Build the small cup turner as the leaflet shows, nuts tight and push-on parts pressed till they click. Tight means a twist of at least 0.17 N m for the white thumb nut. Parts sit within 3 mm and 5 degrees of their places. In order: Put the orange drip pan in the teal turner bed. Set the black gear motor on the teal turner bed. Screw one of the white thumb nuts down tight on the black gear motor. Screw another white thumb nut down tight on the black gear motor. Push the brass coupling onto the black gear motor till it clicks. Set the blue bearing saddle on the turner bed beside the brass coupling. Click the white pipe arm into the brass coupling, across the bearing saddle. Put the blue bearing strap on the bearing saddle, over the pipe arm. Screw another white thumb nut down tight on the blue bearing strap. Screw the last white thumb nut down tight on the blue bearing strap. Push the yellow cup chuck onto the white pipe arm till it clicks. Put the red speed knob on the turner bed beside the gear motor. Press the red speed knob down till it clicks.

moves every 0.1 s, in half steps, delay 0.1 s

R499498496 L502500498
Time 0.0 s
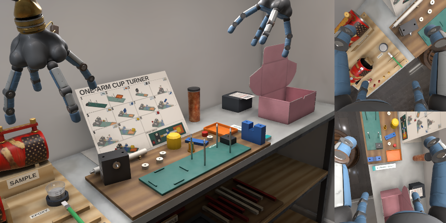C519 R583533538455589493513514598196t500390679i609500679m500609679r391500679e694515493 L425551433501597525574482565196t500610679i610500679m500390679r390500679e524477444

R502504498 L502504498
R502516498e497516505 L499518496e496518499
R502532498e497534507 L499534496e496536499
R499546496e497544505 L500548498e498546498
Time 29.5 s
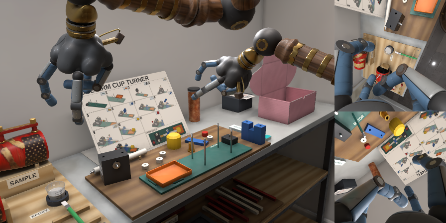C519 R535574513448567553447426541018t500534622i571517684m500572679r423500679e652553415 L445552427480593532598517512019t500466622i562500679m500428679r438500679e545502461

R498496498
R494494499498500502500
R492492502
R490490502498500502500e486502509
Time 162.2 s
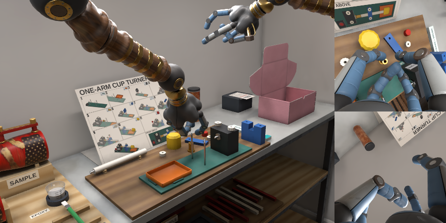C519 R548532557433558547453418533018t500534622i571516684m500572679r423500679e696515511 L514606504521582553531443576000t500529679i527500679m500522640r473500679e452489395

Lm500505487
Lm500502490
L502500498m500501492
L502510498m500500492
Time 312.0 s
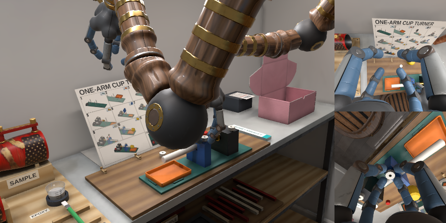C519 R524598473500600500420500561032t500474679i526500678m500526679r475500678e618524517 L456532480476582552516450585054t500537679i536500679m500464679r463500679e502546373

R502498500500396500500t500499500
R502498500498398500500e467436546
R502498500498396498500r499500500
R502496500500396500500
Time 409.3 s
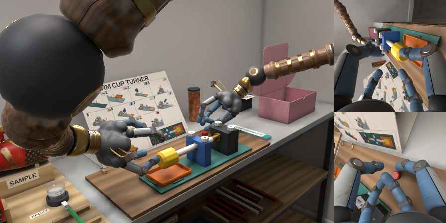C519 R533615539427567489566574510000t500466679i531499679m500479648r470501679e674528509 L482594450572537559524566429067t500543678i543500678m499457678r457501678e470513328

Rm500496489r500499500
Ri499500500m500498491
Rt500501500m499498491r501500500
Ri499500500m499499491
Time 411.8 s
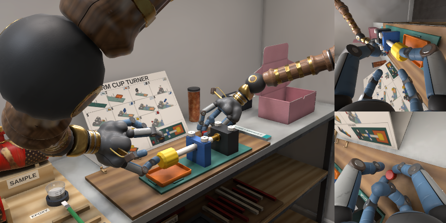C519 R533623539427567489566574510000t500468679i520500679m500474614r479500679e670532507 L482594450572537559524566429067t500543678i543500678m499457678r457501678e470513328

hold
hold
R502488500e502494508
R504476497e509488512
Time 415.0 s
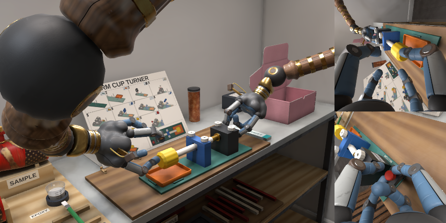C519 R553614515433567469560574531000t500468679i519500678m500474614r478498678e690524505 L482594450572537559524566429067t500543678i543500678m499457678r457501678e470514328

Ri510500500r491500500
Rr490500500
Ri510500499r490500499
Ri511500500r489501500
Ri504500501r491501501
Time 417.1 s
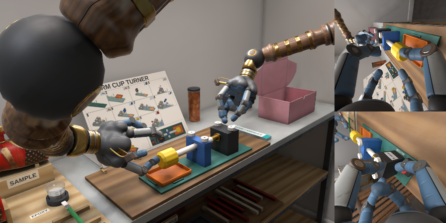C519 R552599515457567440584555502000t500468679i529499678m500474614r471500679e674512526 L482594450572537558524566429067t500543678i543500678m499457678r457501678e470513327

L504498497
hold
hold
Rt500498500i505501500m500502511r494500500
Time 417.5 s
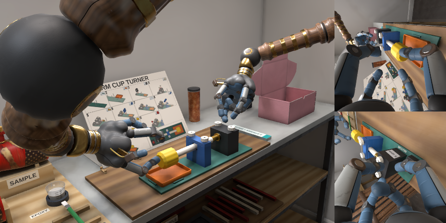C519 R553598515459567438585552500000t500468679i529499678m500474614r471500679e673511527 L483594449572537559524566429067t500543678i543500678m499457678r457501678e470513327

Rm500507517
Rt500498500m500509519
Rm500510518
Rm500512518
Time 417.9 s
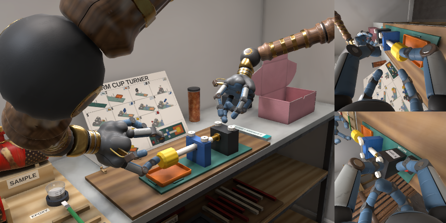C519 R552598515459567438585553500000t500466679i534500678m500481632r465500679e673511527 L482594450572537559524566429067t500543678i543500678m499457678r457501678e470514327

Rm500513517
Rm500515516
Rm500516516
Rm500517515
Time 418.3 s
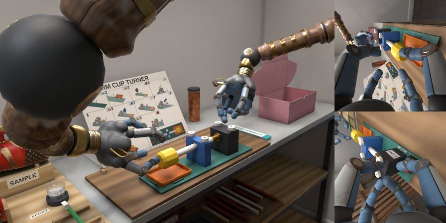C519 R552598515459567438585553500012t500465679i534500678m500497653r465500679e673511527 L482594449572537559524566429067t500543678i543500678m499457678r457501678e470514327

Rm500518513
Rm500520512
Rm500521511
Rt500512500i490500501m500493501r510500501
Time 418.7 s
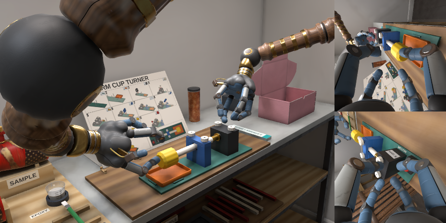C519 R552598515459567438585553500035t500465679i534500678m500520670r465500679e673511527 L482594449572537559524566429067t500543678i543500678m499457678r457501678e470514327

Rt500517500m500490500
Rt500515500i490500501m500490500r510500501
Ri489500499m500496502r512500499
Rm500499503
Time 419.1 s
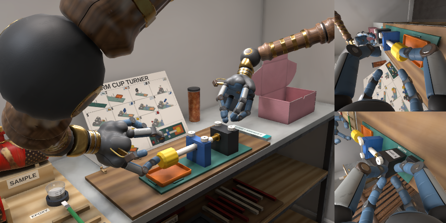C519 R552598515459567438585553500013t500482679i524500680m500514673r475500680e673511527 L482594450572537559524566429067t500543678i543500678m499457678r457501678e470514327

Rm500502504
Rm500504504
Rm500503503
hold
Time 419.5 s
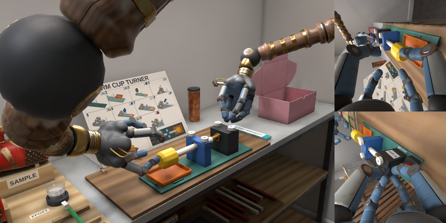C519 R552598515459567438585553500015t500483679i517500679m500517679r483500679e673511527 L482594449572537559524566429067t500543678i543500678m499457678r457501678e470514327

hold
R502504500t500505500i495500500m500495500r505500500
R502510500
R502518500t500506500i495500500m500494500r506500500
R502524500t500506500i495500500m500494500r506500500
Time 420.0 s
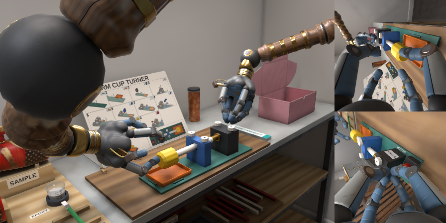C519 R552600515459567438585553500006t500488679i513500679m500514680r487500680e672513526 L482594449572537559524566429067t500543678i543500678m499457678r457501678e470514327

R502526500t500506499i494500499m500494499r507500499
R502524500i493500499m500493499
R502518500t500506497i493499497m500492496r508499496
R502514500t500507497i492499496m500490495r509499495
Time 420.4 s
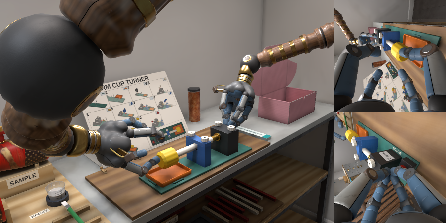C519 R552606515459566438585553500003t500489681i512500681m500512681r488500681e670515524 L482594450572537559524566429067t500543678i543500678m499457678r457501678e470514327

R502512500r510500495
R502510498r509500495
R502510498t500507496
R504512497i492500495
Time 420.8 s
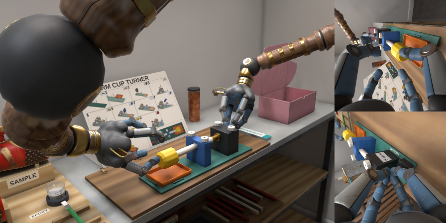C519 R552608515459567438585553500002t500490681i511500681m500511681r489500681e669516524 L482594449572537559524566429067t500543678i543500678m499457678r457501678e470514327

R504514497i493501496
R503518495t500507496m502493496
R503522495t500507496i494503497r509501495
R503526493i495504497r509501495
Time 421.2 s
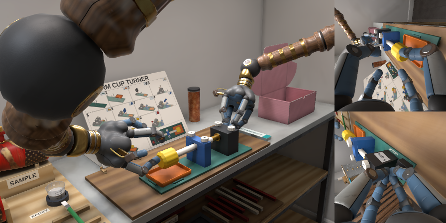C519 R553609515458566438585553500001t500488681i510497679m498508679r488498681e669517523 L483594449572537559524566429067t500543678i543500678m499457678r457501678e470514328

R502530491t500508496i496505497m504496497
R502532491t500508496r509502495
R500532492t500508495i498507498r509502495
Rt500508495i499508499m506498499
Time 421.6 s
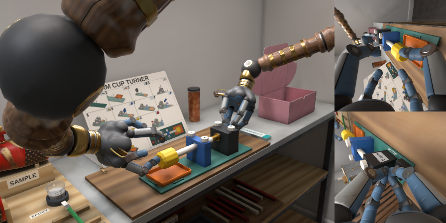C519 R553610515458566438584554500001t500485682i508495677m496506677r487496681e669518522 L483594449572537559524566429067t500543678i543500678m499457678r457501678e470514328

Rt500508495
Ri500509499m507500499r509503495
R500526492t500508496i501510500r509502495
R500518492e492500502
R500508492t500507496i502510501m508500500r508502496e497496505
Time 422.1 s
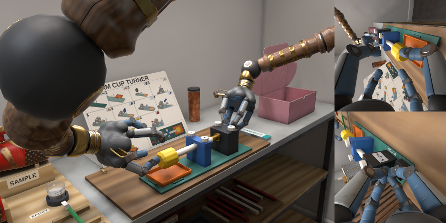C519 R553610515458566438584554500002t500485681i508495676m496506676r487495681e669518522 L483594449572537559524566429067t500543678i543500678m499457678r457501678e470514328

R501486496e504490507
R504462499500500498500i501509500m507499500r507501496e511480512
R510438510t500505497m504497498e520468516
R516426519e522464520
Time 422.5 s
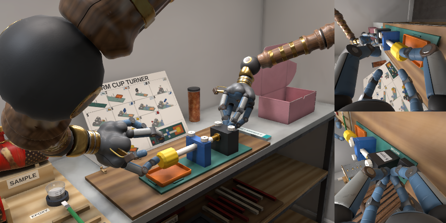C519 R553603516459567438585552500004t500488679i513501678m501511679r489498680e672513525 L482594450572537559524566429067t500543678i543500678m499457678r457501678e470514327

R516438519t500499500i503504501m502500500r501499500e518470517
R511458514m502500500
R506478507
Rr502499499
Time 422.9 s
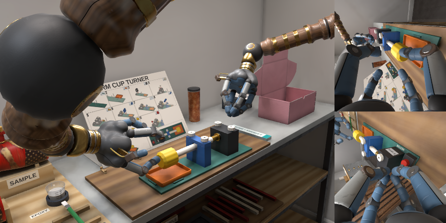C519 R556593519459567438585552500007t500486680i517504679m502512679r488498681e676508528 L483594449572537559524566429067t500543678i543500678m499457678r457501678e470513327

R502500500i500501499
hold
Rt500492499i505500499m501508499r489500500
Rt500493500i504499500m500508500r490500501
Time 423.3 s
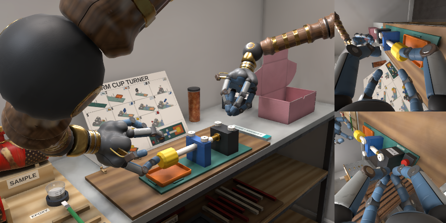C519 R556593519459567438585553500010t500484679i518504679m502513679r486498680e676508528 L482594450572537559524566429067t500543678i543500678m499457678r457501678e470513327

Rt500495500i502499500m499506500r494501499
Rt500499500i500498500r500501499
Rt500501500i499499500m499500500
Ri498499500m499499500
Rt500502500i498499500
Rr501501500
Ri499499500
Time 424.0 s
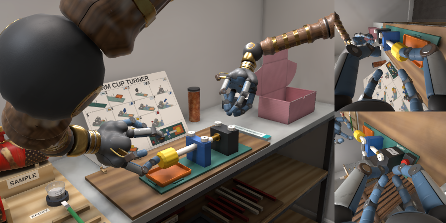C519 R556593519459567438585553500018t500481679i519501679m501518679r481499679e676508528 L482594450572537559524566429067t500543678i543500678m499457678r457501678e470513327

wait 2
R499508494t500501500i499499500m499499500r501500500
R496520489
R490534484
R488540482
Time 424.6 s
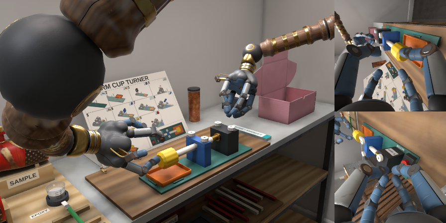C519 R555596518459567438585553500016t500483679i518500679m500518679r483500679e674511527 L483594450572537559524566429067t500543678i543500678m499457678r457501678e470514327

R490536482
R493526487
R498512492
hold
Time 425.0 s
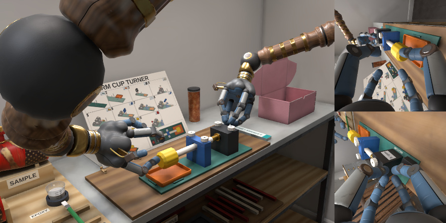C519 R553603515459567438585553500015t500483679i518500679m500517679r483500679e671514525 L482594450572537559524566429067t500543678i543500678m499457678r457501678e470513327

hold
R502500500
Rt500503500i497500500m500498500r504500500
R502506500t500505500i495500500m500496500r506500500
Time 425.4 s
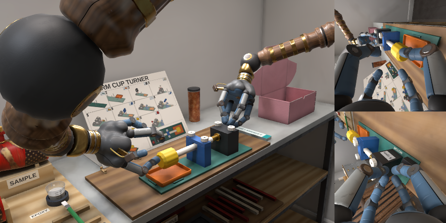C519 R553603515459567438585552500015t500483679i517500679m500517679r483500679e671514525 L482594449572537559524566429067t500543678i543500678m499457678r457501678e470514327

R502512500t500505500i495500500m500495500r506500499
R502516498t500506500i495500500m500495500r507500499
R502516500t500506500i494500500m500495500r506500499
R502514500t500506499i494500499m500494499r506500499
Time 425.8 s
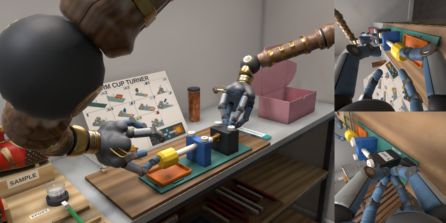C519 R552606515459567438585553500006t500488680i513500680m500513679r488500680e670516524 L482594450572537559524566429067t500543678i543500678m499457678r457501678e470514327

R502512500i493500498m500493499e488500502
R502512498t500506497i494500497m500494497r507500497
R504512497t500508496i492500496m500493496r509500495
R503516495m501493496r510500495
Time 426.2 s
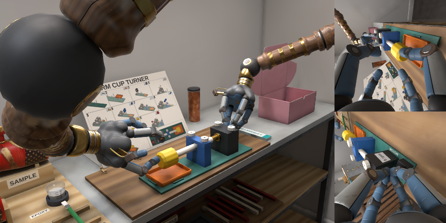C519 R553608515459567438585553500003t500489681i510499680m499511680r488500681e669516524 L482594449572537559524566429067t500543678i543500678m499457678r457501678e470513328

R503522495t500508496m502494496
R503526493t500508496r509500495
R502530491t500508495i495503497
R502534491i497504497m504497498
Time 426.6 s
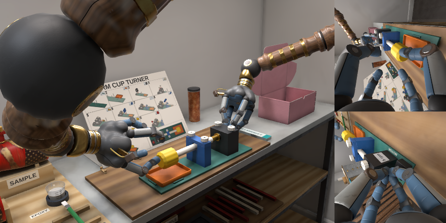C519 R553609515458566438585553500002t500487682i508497679m497509678r488498681e669517523 L483594449572537559524566429067t500543678i543500678m499457678r457501678e470513328

R502538489t500509495i498506498r509502495
R502542489t500509495m506499499r509502495
R501544487i500508500
Rt500510495i501509500m508501501
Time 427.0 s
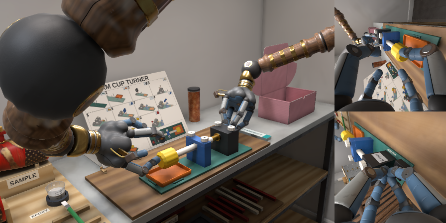C519 R553611516457566438584554499003t500483683i505494676m493506675r487494681e668518522 L483594449572537559524566429067t500543678i543500678m499457678r457501678e470514328

Ri502510500r509504495
Ri503511501m510503502
Rr509504495
Ri505511503
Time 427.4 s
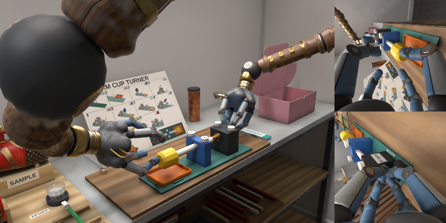C519 R553612516457566438584554499004t500480683i502493673m491503673r486492681e668518522 L482594449572537559524566429067t500543678i543500678m499457678r457501678e470514328

R503526483t500513494m512505503r509505496
R503518483i506511504r509505496
R503504485m512505503r508504496
R503486487t500512494i505509503m511505503
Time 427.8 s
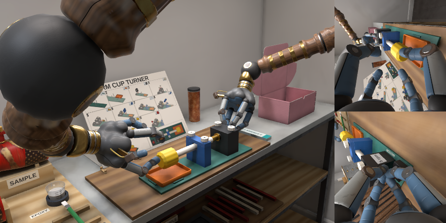C519 R553611516458566438584553499004t500481683i503494673m492504673r487492681e668518522 L482594449572537559524566429067t500543678i543500678m499457678r457501678e470514328

R505468493e507482515
R507452503e512472520
R511438516m503498499
R515436521t500503499i504502501m503503501r501499500
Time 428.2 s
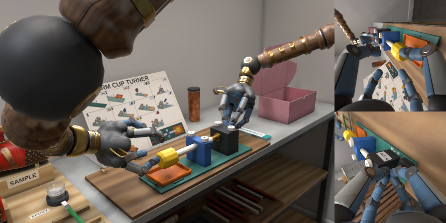C519 R553603516459567438585552500006t500487680i511501677m500512677r489497680e673512526 L482594449572537559524566429067t500543678i543500678m499457678r457501678e470514327

R512450518t500502499
R509466512
R506482507i502501500m501501500
hold
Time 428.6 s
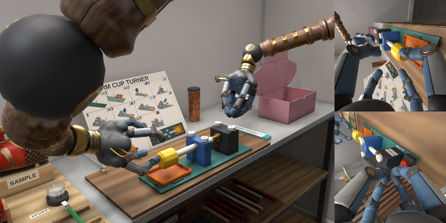C519 R555594519459567438585552500009t500486681i515502679m502515678r488498680e675509527 L483594449572537559524566429067t500543678i543500678m499457678r457501678e470514327

hold
Rt500501497i500500498m500500498r503499497
R504498499i499499498m500499498 L502496498t500498500i498500500m501502500r502499500
R507484505t500494499i505499500m499505500r494499499 L494486493t500497500i495500499m501505499r505499499
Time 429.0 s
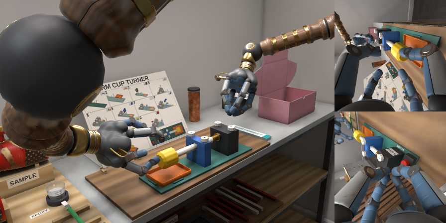C519 R556593520459567438585553500010t500486679i516502677m502515677r489497679e676509527 L482594449572537559524566429066t500543678i543500678m500457678r457500678e470513327

R511464512t500480501i517499502m499517502r479499502 L487472486t500485494i477500491m500523491r523500491
R517438521t500472500i524499502m499524502r469499501e516464517 L475448477t500499500i499500500m500501500r501500500e485470479
R522416528t500478500i520499501m499520501r474500501e523452522 L465428468t500490497i486500495m500514495r514500495e480456472
R526404536t500490499r486501499e525450521 L460420463t500506504i510500505m500490505r490500505e479452470
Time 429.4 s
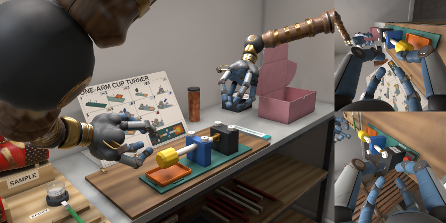C519 R559581524459567438585552500057t500459679i536501679m501536678r462496680e680502530 L477583445572537559524566429047t500535676i532500675m500468675r468500675e467507321

R523408534e522454518 L463424467e484456473
R517428525t500501500i501500500r500502500 L472442475m500490504e488468482
R513454516 L482462483t500502500
R507478507t500501500 L492480491
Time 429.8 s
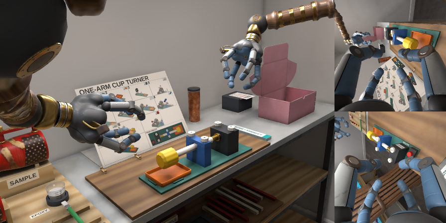C519 R563565530459567438585552500063t500458679i541501679m501541679r458498679e685493533 L470571439572538559524566429059t500539679i539500679m500461679r461500679e465499316

Rt500501500r501501500
Rt500501500m500499500
Rt500501500i499499500 L502500500
Rt500501500
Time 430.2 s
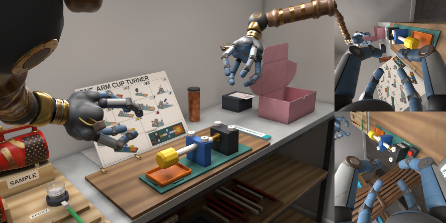C519 R563564530459567438585553500062t500459679i541501679m501540679r459499679e685493533 L470570439572537559524566429059t500539679i539500679m500461679r461500679e465499315

Rt500501500r501501499
hold
hold
R502498500
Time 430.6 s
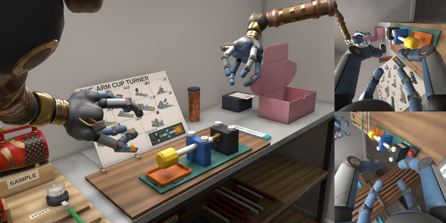C519 R563564530459567438585553500060t500460679i540500679m501540679r460500679e685493533 L470570439572537559524566429059t500539679i539500679m500461679r461500679e465499315

hold
hold
hold
hold
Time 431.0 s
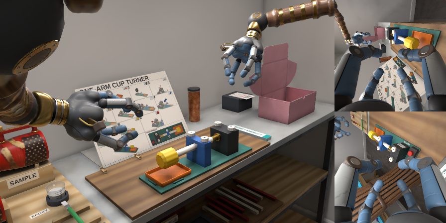C519 R563564530459567438585553500060t500460679i540500679m501540679r460500678e685493533 L470570439572537559524566429059t500539679i539500679m500461679r461500679e465499315

done
